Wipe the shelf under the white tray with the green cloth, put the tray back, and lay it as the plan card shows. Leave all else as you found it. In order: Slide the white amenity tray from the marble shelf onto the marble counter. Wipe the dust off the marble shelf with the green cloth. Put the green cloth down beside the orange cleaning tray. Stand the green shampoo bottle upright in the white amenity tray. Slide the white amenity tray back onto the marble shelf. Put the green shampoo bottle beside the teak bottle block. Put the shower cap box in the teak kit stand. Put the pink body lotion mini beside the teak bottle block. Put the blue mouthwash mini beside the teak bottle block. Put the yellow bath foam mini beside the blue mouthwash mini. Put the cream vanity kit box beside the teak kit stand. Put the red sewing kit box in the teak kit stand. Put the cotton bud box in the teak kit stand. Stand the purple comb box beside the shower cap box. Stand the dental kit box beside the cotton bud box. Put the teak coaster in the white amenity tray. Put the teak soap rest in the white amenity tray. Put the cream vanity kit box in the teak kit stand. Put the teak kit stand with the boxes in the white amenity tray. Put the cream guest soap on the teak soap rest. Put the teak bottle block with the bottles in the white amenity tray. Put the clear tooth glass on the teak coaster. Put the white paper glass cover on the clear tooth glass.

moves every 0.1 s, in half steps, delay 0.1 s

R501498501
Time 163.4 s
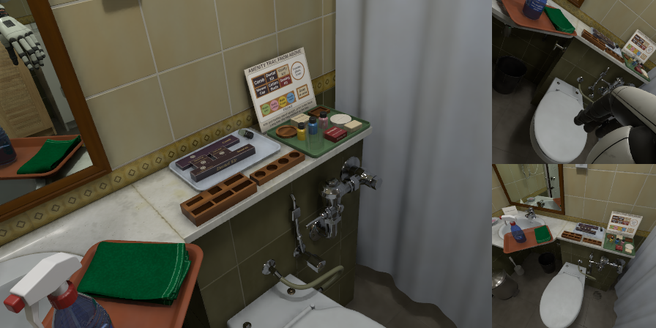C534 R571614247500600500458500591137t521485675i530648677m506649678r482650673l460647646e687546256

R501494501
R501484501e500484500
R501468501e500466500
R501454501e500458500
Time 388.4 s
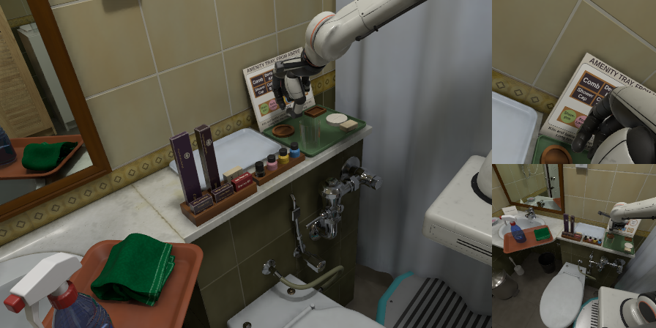C534 R519625499494599510455488589007t524546654i526587657m509562605r486557594l469556585e629519430

R506506513504488496500
hold
hold
hold
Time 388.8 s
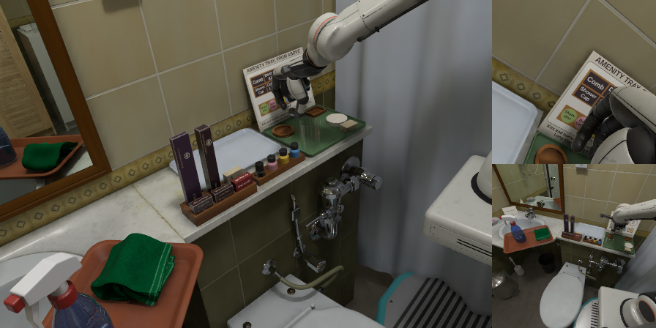C534 R520626500494599511452488587007t524546654i526587657m509562605r486557594l469556585e629519430

R503514500
R503530500
R501540499500502500500
R501542499
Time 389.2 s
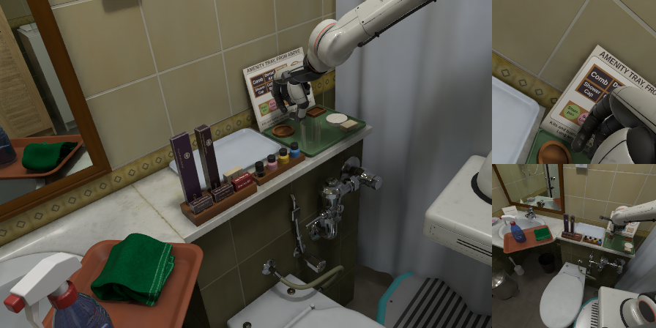C534 R520631500494599511453488587007t524546654i526587657m509562605r486557594l469556585e626519432

R501538499
R503532500
R501516501
hold
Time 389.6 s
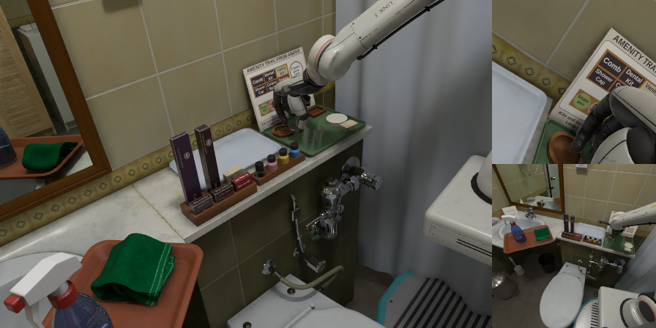C534 R520638500495599511453488587007t524546654i526587657m509562605r486557594l469556585e622520433

hold
R501498499
R501502499
R501514499
R501526499
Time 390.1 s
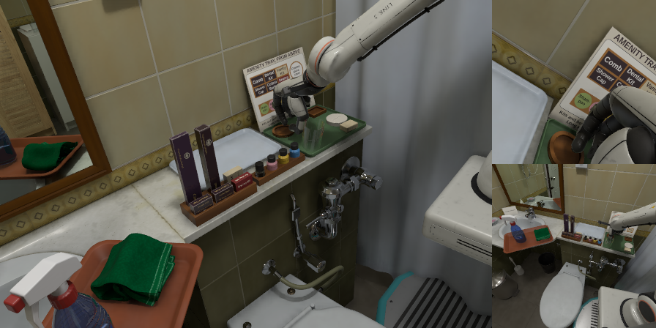C534 R520639500494599511453488587007t524546654i526587657m509562605r486557594l469556585e622520433

R501530499500498503500
R501524499
R504514499500500500500
hold
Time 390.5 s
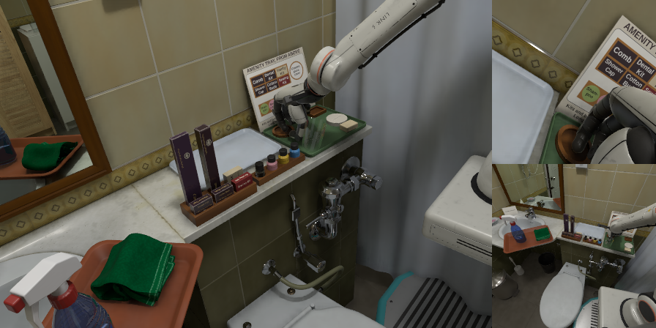C534 R520645500494599511452488587007t524546654i526587657m509562605r486557594l469556585e619521435

Ri499500500
hold
Rt500503500i500497500
Rt500505500i501495500
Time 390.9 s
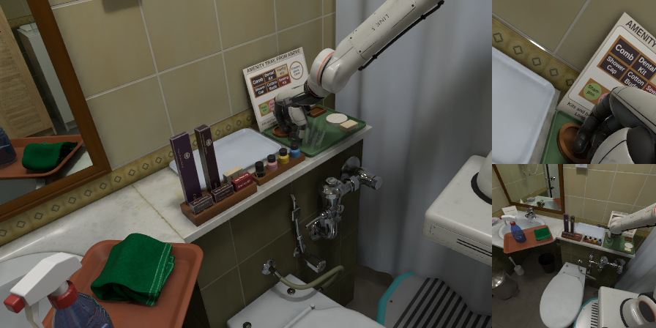C534 R520645500494599511452488587006t524547654i525587657m509562605r486557594l469556585e619521435

hold
Rt500503500i501495500
Rt500502500i500495500
Rt500502500i500495500
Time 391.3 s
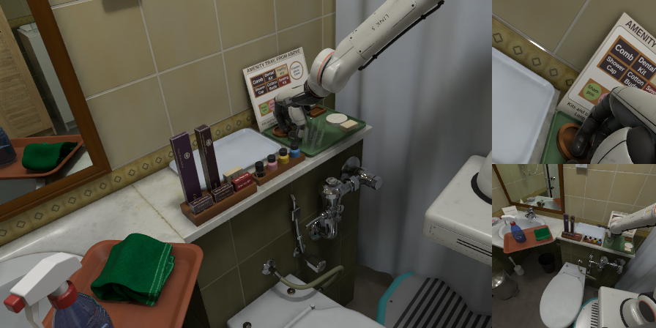C534 R520645500494599511452488587000t525552654i526580657m509562605r486557594l469556585e619521435

Rt500503500i500495500
Rt500504500i500499500
Rt500504500i500501500
Rt500499500i500499500
